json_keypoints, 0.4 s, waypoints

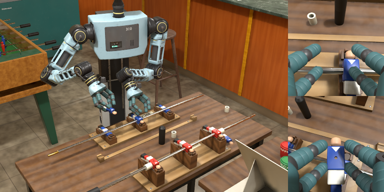R 487 -186 1038, 58 41 -70, 57 -82 0, 21, tips 19 -19 131, 19 19 131, -19 19 131, -19 -19 131. L 440 8 948, 73 23 -65, 31 -95 2, 40, tips 19 28 131, 19 -28 131, -19 -28 131, -19 27 131. Base. Camera 1984 -539 1922, -83 30 -48, 34 94 0
{"right": {"points": [417.1, -235.0, 1122.3, 475.2, -169.3, 1037.8, 498.7, -203.3, 1037.7], "thumb": [18.9, -18.8, 131.3], "index": [18.6, 18.8, 131.4], "middle": [-18.6, 19.1, 131.0], "ring": [-18.6, -19.5, 131.4]}, "left": {"points": [352.5, -20.0, 1025.1, 449.2, -20.9, 948.0, 430.3, 36.2, 947.1], "thumb": [18.8, 28.4, 131.0], "index": [18.6, -28.0, 131.4], "middle": [-18.6, -27.5, 131.0], "ring": [-18.6, 27.4, 131.2]}, "base": [0.0, 0.0, 0.000]}

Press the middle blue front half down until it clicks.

{"right": {"points": [417.1, -235.4, 1122.2, 475.2, -169.7, 1037.6, 498.9, -204.1, 1037.5], "thumb": [18.9, -18.9, 131.3], "index": [18.6, 19.1, 131.5], "middle": [-18.6, 0.5, 123.8], "ring": [-18.6, 0.6, 124.1]}, "left": {"points": [352.5, -20.1, 1021.6, 449.3, -20.9, 944.5, 430.3, 36.3, 943.7], "thumb": [18.8, 28.4, 130.9], "index": [18.6, -28.3, 131.3], "middle": [-18.6, -27.6, 131.1], "ring": [-18.6, 27.6, 131.1]}}
